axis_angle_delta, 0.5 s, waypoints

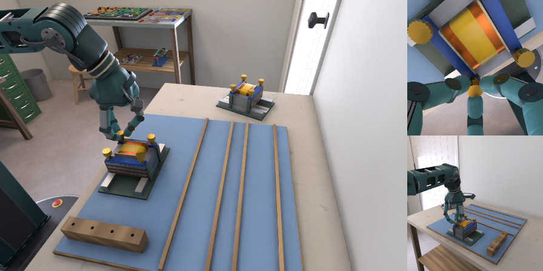R 521 90 103, -13 -6 -99, -87 -47 14, 14, tips 0 -15 152, 13 7 151, -14 8 152. Base. Camera 839 -286 455, -21 74 -64, 97 25 -3

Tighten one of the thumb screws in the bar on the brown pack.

position: 0.0 0.0 0.0; rotation: 0.00 0.00 -1.00 5.5; gripper: 2.6; thumb: 0.0 -0.7 0.0; index: 0.6 0.4 0.0; middle: -0.6 0.4 -0.1
base: 0.0 0.0 0.0
